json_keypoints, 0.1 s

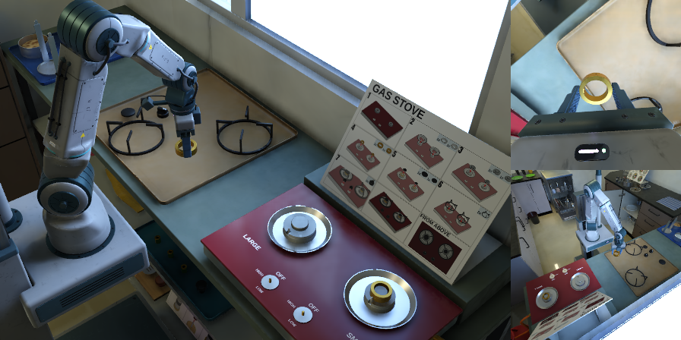R 412 67 124, 0 1 -100, 44 90 0, 59. Base. Camera -189 -1023 1114, 46 60 -66, 79 -61 0
{"arm": {"points": [412.0, 66.4, 244.0, 394.1, 31.7, 123.8, 429.2, 102.5, 124.1]}, "base": [0.0, 0.0, 0.000]}

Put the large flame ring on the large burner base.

{"arm": {"points": [423.4, 11.4, 248.9, 408.1, -18.6, 128.9, 438.1, 41.8, 128.9]}}
